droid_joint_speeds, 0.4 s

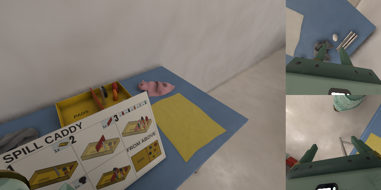R joints 95 78 -79 140 -123 120 -158, 305 -300 231, 0 0 -100, 0 100 0, 110. L joints 88 123 -101 55 130 -94 -52, -20 796 150, -3 1 -100, 19 98 0, 42. Torso joints 367. Base. Head 26 41. Camera 131 37 561, 68 33 -66, 43 -90 0

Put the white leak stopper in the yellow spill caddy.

[0.00, 0.00, 0.00, 0.00, 0.00, 0.00, 0.00, 0.00, 0.28, -0.11, -0.37, -0.22, -0.06, 0.19, -0.19, 0.62, 0.000, 0.000, 0.000, 0.000, 0.00, 0.00]
